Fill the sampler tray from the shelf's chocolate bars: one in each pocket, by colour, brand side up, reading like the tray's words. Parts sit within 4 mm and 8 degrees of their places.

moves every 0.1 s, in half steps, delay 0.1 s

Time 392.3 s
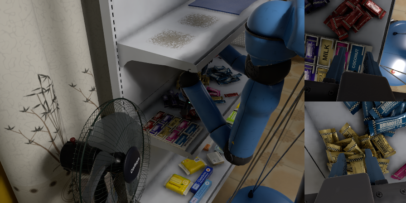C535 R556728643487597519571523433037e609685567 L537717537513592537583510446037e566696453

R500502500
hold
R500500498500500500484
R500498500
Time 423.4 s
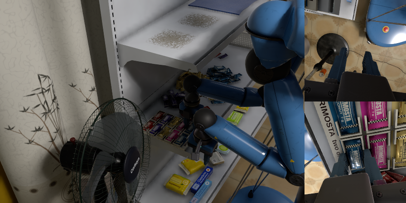C535 R534737532500600499418500557033e613695530 L538724471501598520583510445033e605690424

R500472500502500502500
R498456502500500518500
R498444502501500535537
R509442504502500543500
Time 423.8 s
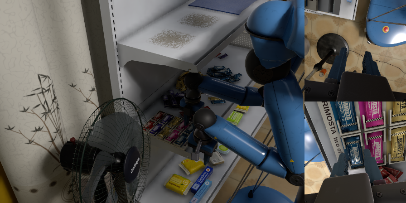C535 R534731532494600500418495557033e614695530 L538724471501598520583510445033e605690424

R523446507501500547500
R531446510501500547500
R531448510501500545500
R527456507500500539500
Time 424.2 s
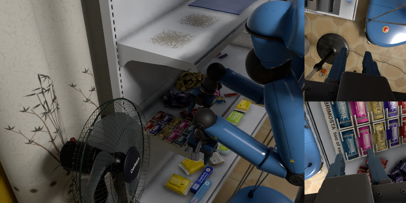C535 R538719534461592501424467557051e634698529 L538724471501598520583510445033e605690424

R521464506500500531500
R510480502501500516500
R502494500501500506500
hold
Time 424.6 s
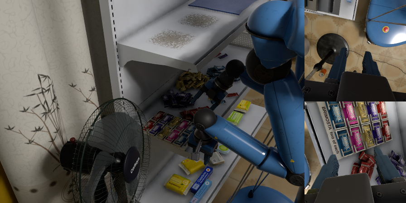C535 R543711535442581501433451556070e649696528 L538724471501598520583510445033e605690424

hold
hold
hold
hold
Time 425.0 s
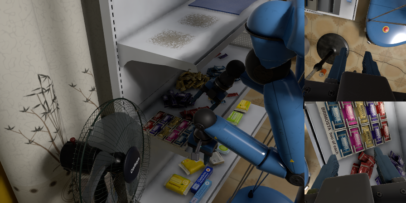C535 R542711535441581501434451556070e650696527 L538724471501598520583510445033e605690424

hold
hold
hold
hold
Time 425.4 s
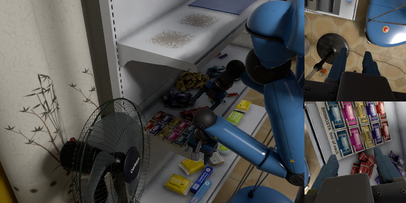C535 R542711535441581501434451556070e650696527 L538724471501598520583510445033e605690424

hold
hold
hold
hold
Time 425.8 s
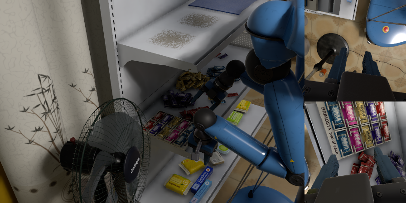C535 R542711535441581501434451556070e650696527 L538724471501598520583510445033e605690424

done
